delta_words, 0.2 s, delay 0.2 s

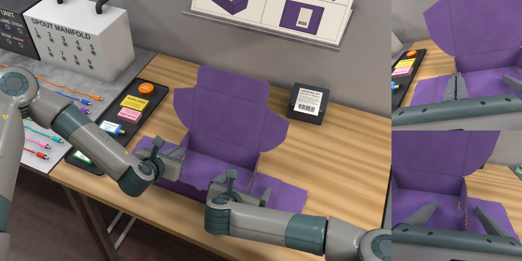R 126 906 610, 34 58 74, 91 0 -42, 120. L -68 873 711, 35 54 76, 91 0 -42, 3. Base. Camera 1785, -2 74 67, 100 2 0

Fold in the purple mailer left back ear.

R right 1 down 20 near 1 tipnear 2 tipleft 1 L left 3 down 20 near 7 tipnear 2 tipleft 1 close 1 B500500500
